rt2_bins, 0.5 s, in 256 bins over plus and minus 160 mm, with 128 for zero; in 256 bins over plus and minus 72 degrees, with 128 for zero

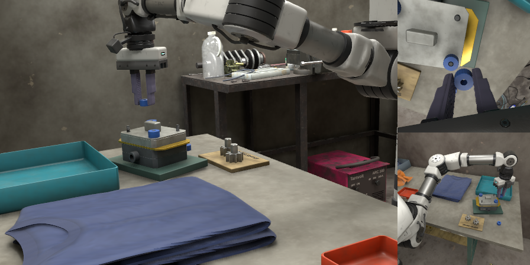R 756 -149 146, 1 -1 -100, 89 -45 1, 24. Base. Camera 696 1056 328, -5 -97 -22, -100 6 -6

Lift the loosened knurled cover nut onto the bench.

0 94 77 127 128 128 43 254 128 128 128
